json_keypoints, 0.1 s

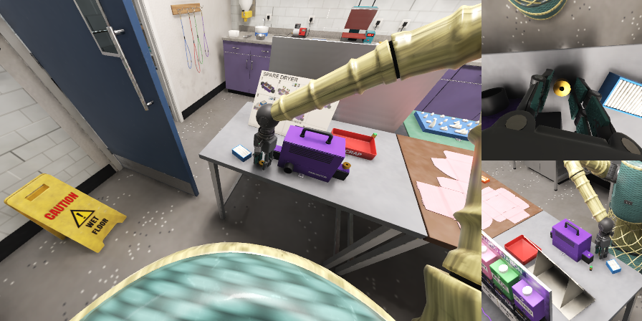R 640 9 828, -1 -1 -100, 57 82 -1, 40. Base. Camera 129 14 1362, 68 13 -73, 18 -98 0
{"arm": {"points": [640.4, 9.9, 947.7, 622.6, -15.7, 828.0, 656.8, 33.4, 827.4]}, "base": [0.0, 0.0, 0.000]}

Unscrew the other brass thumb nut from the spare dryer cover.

{"arm": {"points": [640.5, 9.7, 956.4, 622.8, -15.9, 836.8, 656.9, 33.2, 836.1]}}
